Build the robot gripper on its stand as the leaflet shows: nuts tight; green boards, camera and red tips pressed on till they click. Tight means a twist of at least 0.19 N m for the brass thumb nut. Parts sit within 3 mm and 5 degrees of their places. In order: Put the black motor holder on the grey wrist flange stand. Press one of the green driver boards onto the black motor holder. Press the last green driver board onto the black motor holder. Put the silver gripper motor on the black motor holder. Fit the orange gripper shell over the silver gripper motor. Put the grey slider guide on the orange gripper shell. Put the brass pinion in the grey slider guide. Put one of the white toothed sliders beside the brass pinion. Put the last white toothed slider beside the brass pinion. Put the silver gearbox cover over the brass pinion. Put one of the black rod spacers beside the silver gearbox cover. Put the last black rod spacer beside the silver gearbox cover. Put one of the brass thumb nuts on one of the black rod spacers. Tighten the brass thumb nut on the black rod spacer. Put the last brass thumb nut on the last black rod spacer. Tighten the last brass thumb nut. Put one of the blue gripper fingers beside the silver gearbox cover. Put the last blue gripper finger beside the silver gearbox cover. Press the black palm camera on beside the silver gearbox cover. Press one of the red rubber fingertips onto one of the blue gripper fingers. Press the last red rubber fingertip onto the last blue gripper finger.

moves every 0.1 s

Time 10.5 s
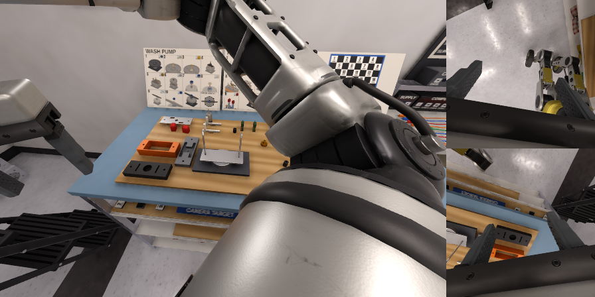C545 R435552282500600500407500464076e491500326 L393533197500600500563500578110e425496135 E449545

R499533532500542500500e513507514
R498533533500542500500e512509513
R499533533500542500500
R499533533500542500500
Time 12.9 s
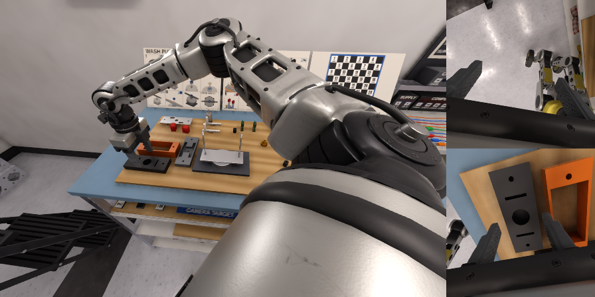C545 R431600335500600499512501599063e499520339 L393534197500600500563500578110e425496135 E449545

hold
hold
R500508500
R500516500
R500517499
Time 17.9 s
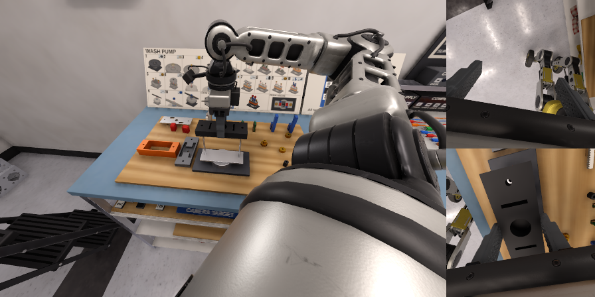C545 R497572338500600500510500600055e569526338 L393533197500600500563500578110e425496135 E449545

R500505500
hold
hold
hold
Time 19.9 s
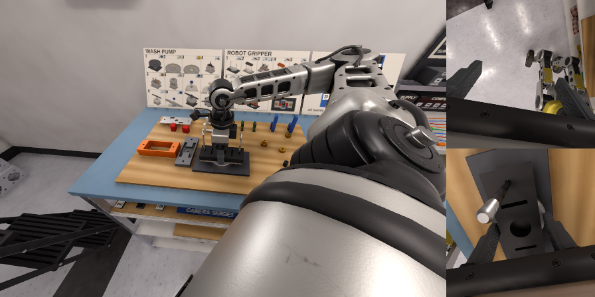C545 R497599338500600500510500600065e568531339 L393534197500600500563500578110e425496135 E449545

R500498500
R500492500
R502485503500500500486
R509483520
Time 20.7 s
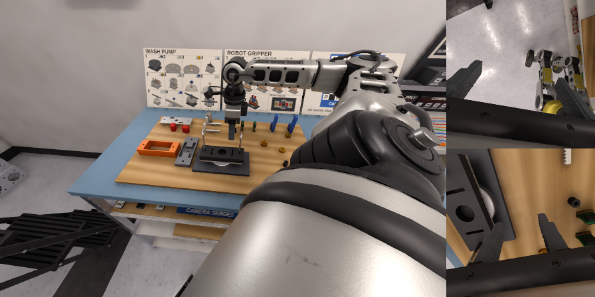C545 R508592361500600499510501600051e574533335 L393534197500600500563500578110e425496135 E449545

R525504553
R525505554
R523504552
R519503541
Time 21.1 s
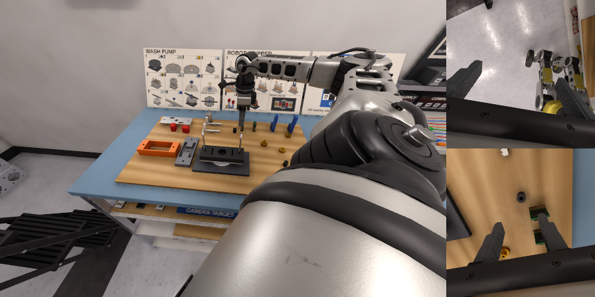C545 R518593384500600499510501600051e573533336 L393534197500600500563500578110e425496134 E449545

R513502528
R506501515
R501500505
hold
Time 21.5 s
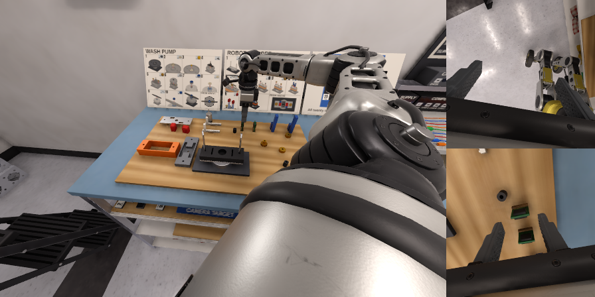C545 R520594389500600500510500600051e570532337 L393534197500600500563500578110e425496135 E449545

hold
hold
R499509500
R498517500500501500500
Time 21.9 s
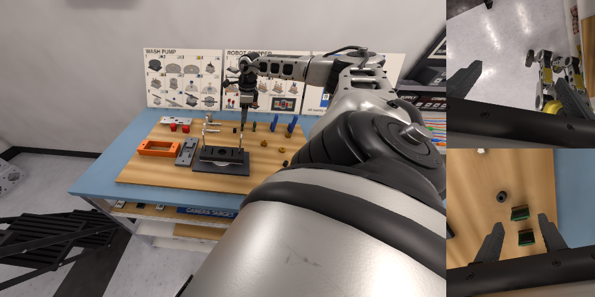C545 R520596389500600500510500600051e570532338 L393534197500600500563500578110e425496135 E449545

R499519500
R500516500
R500511500
R499507500
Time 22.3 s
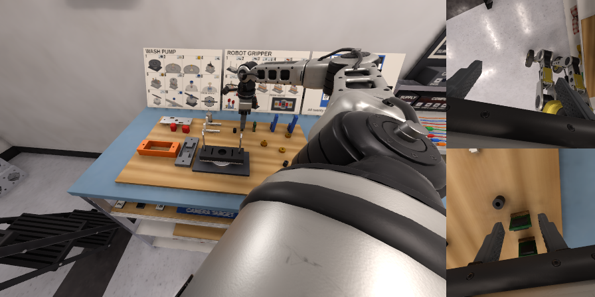C545 R520602389500600500510500599051e569533338 L393534197500600500563500578110e425496135 E449545

hold
hold
R500500500500500500460
R500500500500500500460
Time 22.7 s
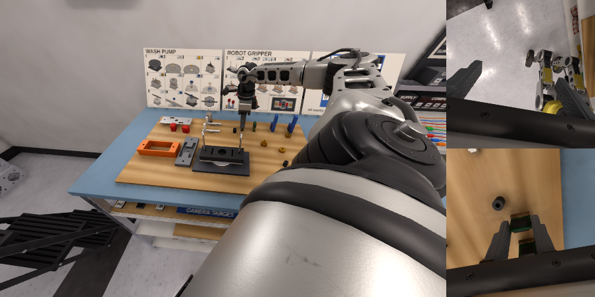C545 R520603389500600500511500599031e569533338 L393534197500600500563500578110e425496135 E449545

R500500500500500500469
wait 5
R500486500
R498474497
R488472480
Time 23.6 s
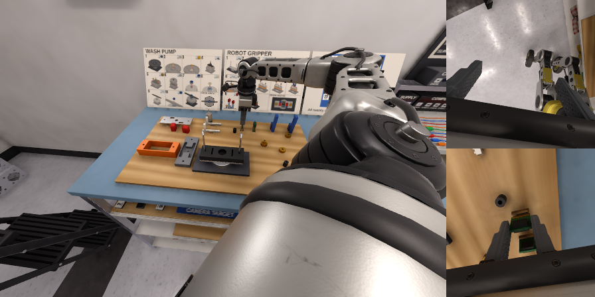C545 R520597389500600500511500599031e570533338 L393533197500600500563500578110e425496135 E449545

R477476463
R470482453
R467487449
R466490447
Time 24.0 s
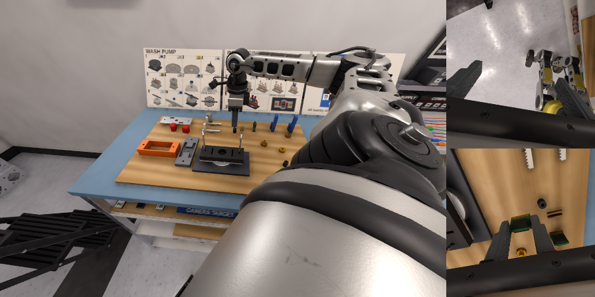C545 R508589370500600501510499599031e572532337 L393534197500600500563500578110e425496135 E449545

R466490447
R466493447
R468495449e478489511 Le500500500
R474498459
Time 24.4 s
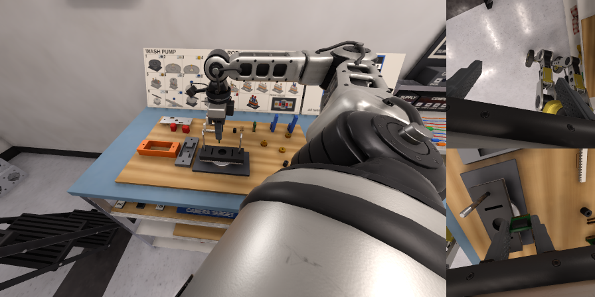C545 R493586347500600500510500599031e565530340 L393534197500600500563500578110e425496135 E449545

R482500472
R491502485
R497501495
hold
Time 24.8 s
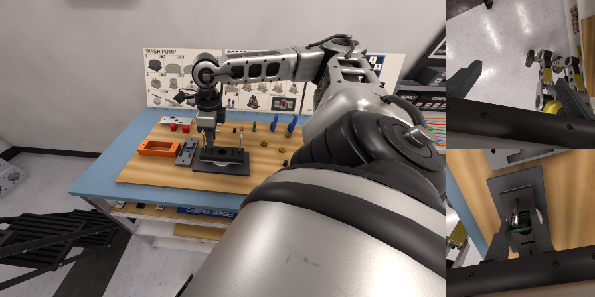C545 R489586339500600500511500599031e561528342 L393534197500600500563500578110e425496135 E449545

hold
R500503500
R500506500
R500508500
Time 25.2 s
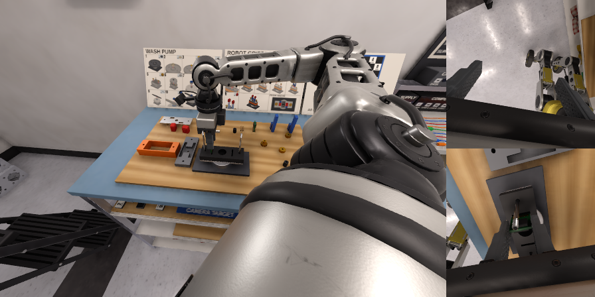C545 R489587339500600500510500599031e561528342 L393534197500600500563500578110e425496135 E449545

R500509500
R501508500
R500506500
R500504500
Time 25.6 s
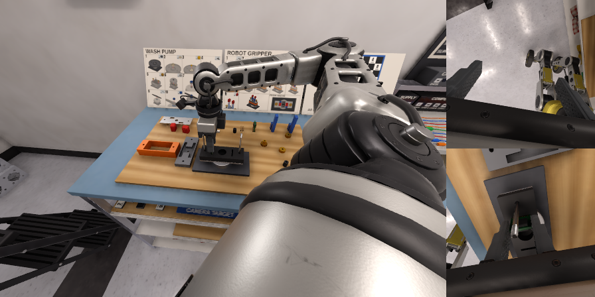C545 R489590339500600500510500599031e560529342 L393534197500600500563500578110e425496135 E449545

hold
hold
hold
R500505500
R500510500
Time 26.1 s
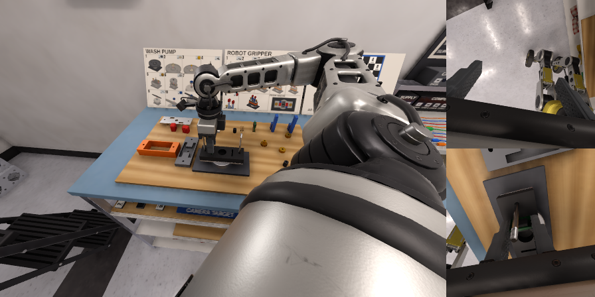C545 R489592339500600500510500599031e560529342 L393534197500600500563500578110e425496135 E449545

R500508500
R500503500
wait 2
R500506500
R500508500
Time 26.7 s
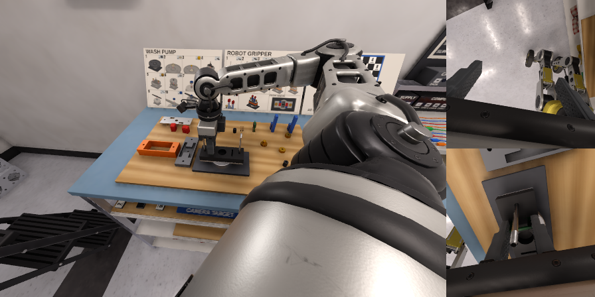C545 R489593340500600500510500599031e560529343 L393534197500600500563500578110e425496135 E449545

R500509501500500500500
R500510501
R500510500
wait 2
R500506500
R500502500500500500510
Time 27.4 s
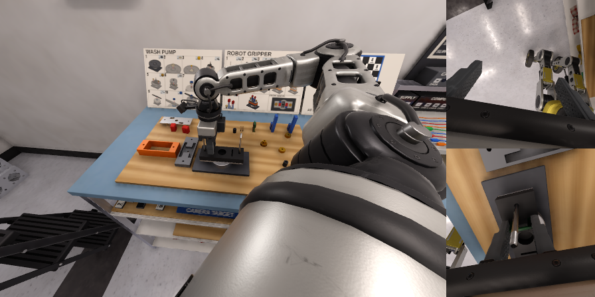C545 R488593340500600500510500599031e560529343 L393534197500600500563500578110e425496135 E449545

R500501500
hold
hold
R500498500
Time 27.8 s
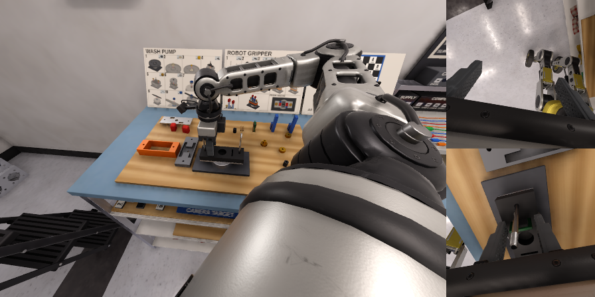C545 R489593339500600500510500599041e560530342 L393533197500600500563500578110e425496135 E449545

R500491500
R502483503500500500511
R514482515
R527486529
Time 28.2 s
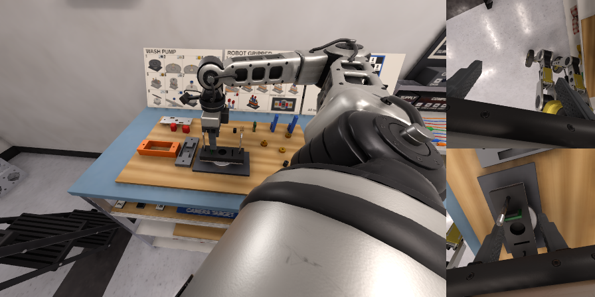C545 R495586346500600500511500599052e567530340 L393534197500600500563500578110e425496135 E449545

R536496537
R539504540
R540508541500499499500
R539509542
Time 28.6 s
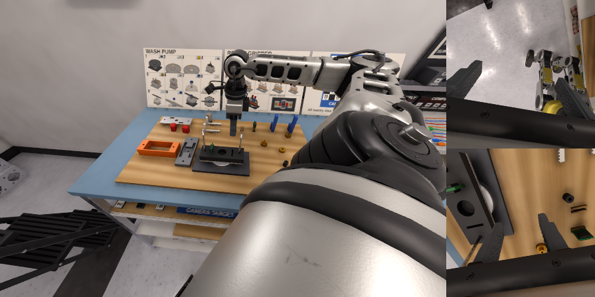C545 R510588362500600500510500600052e575533334 L393533197500600500563500578110e425496135 E449545

R539509541
R539509541
R539509541
R537509540
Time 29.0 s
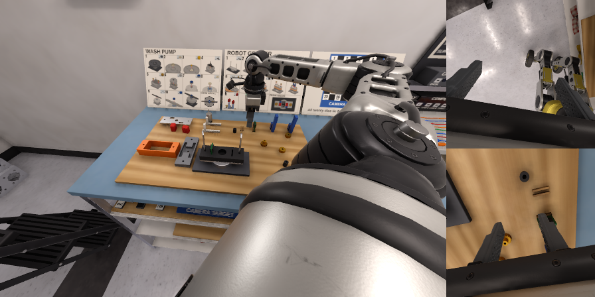C545 R527592380500600500510500600052e579535331 L393533197500600500563500578110e425496135 E449545

R530507532
R520504522
R510502511
hold
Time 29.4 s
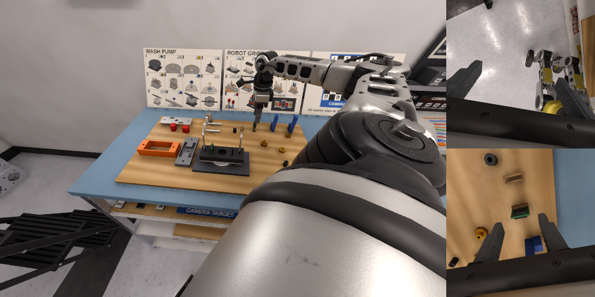C545 R534594388500600500510500600052e579535331 L393534197500600500563500578110e425496135 E449545

hold
hold
R498508500
R497516500500501500500
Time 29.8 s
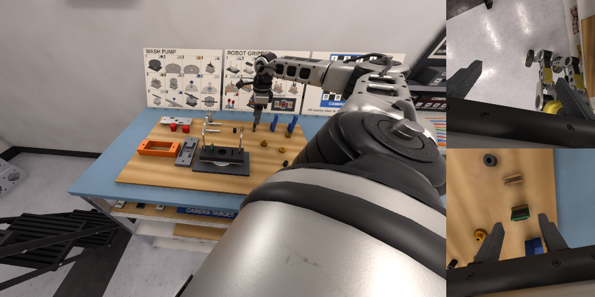C545 R534596388500600500510500600052e579535332 L393534197500600500563500578110e425496135 E449545

R498518500
R499516500
R500512500
R500507500
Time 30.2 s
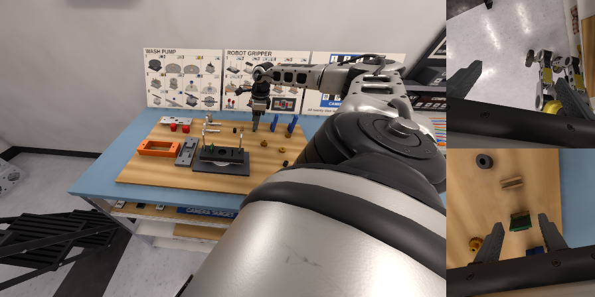C545 R534602388500600500510500599052e578535332 L393534197500600500563500578110e425496135 E449545

R500503500
hold
hold
R500500500500500500460
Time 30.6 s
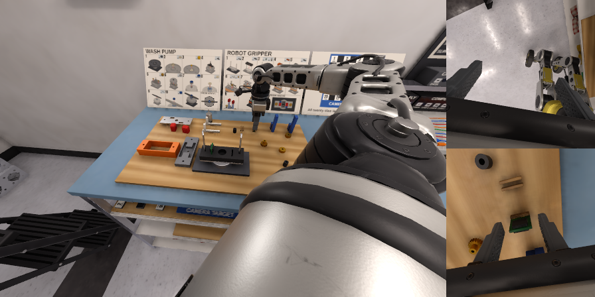C545 R533603388500600500510500599051e578535332 L393534197500600500563500578110e425496135 E449545

R500500500500500500460
R500500500500500500463
hold
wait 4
R500487499
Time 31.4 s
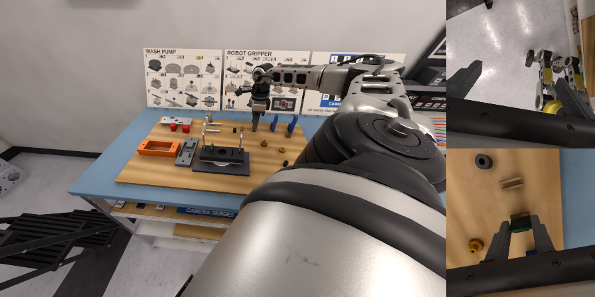C545 R534602388501600500510500599031e578535332 L393534197500600500563500578110e425496135 E449545

R498473496
R490465482
R481465467
R476468456
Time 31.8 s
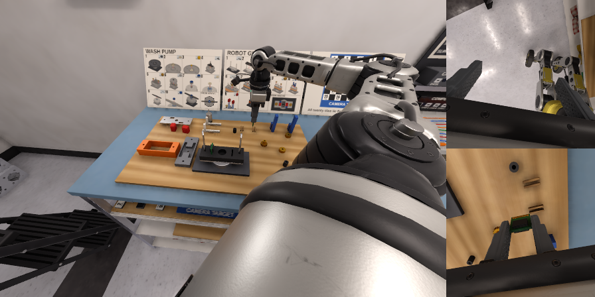C545 R528588378500600501510499599031e581535330 L393534197500600500563500578110e425496135 E449545

R473471451
R472473450
R471474450
R471474449
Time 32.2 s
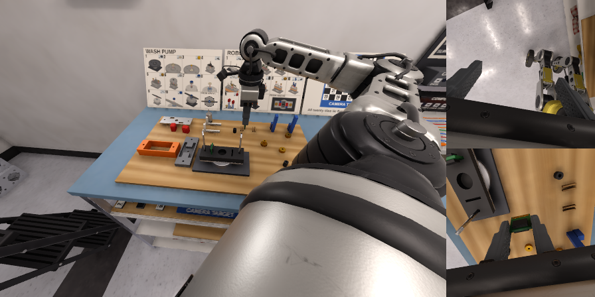C545 R516576356500600501510499599031e582534329 L393534197500600500563500578110e425496135 E449545

R472479450
R476503457
R481527467
R488534479
